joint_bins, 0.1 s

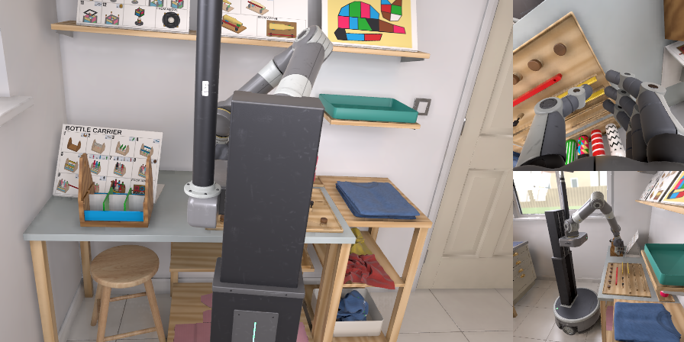R joints 27 53 55 124 -93 43 9, 508 181 153, 15 11 -98, 39 90 16, 21, tips 0 -23 176, 30 20 178, 0 21 178, -30 20 178. Torso joints 845. Base. Camera -971 51 814, 92 -2 -38, 1 -100 9

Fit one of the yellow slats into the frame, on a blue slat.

132 132 124 120 133 128 140 35 128 128 128 128 128 128 128 128 128 128 128 128 128 128 128 128
